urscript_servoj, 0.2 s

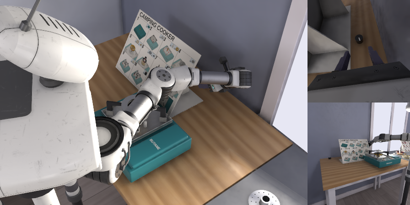R joints -57 90 111 54 124 96 63, 728 503 59, -36 71 -61, 89 45 0, 56. Torso joints 600. Base. Camera 252 -604 1089, 15 70 -70, 98 -22 -1
servoj([-0.9905, 1.5794, 1.9419, 0.9455, 2.1722, 1.6827, 1.0980])
rq_move(125)
set_torso([0.600])
set_base([0.000, 0.000, 0.0000])

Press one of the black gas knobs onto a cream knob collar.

servoj([-1.0185, 1.5720, 1.9569, 0.8933, 2.1814, 1.6192, 1.1481])
